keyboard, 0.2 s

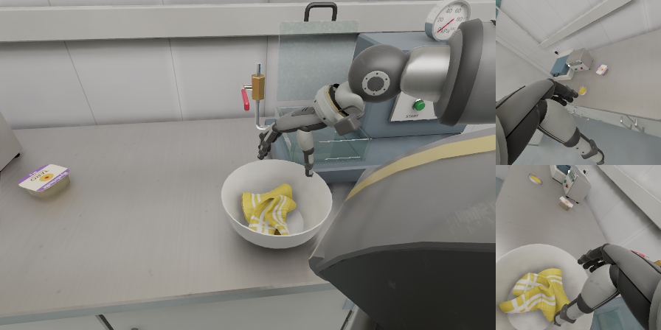R 67 290 386, -8 100 -3, -85 -6 52, 80, tips 12 -7 104, 18 85 105, 3 86 105, -11 86 102, -23 84 88. L -146 -11 91, 0 100 0, 81 0 -59, 81, tips 13 10 103, 18 -89 104, 3 -90 105, -11 -90 102, -24 -88 86. Camera 441, 0 61 79, 100 0 0

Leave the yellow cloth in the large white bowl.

R> d1 r35 s1 i1 j1 index 0 1 0
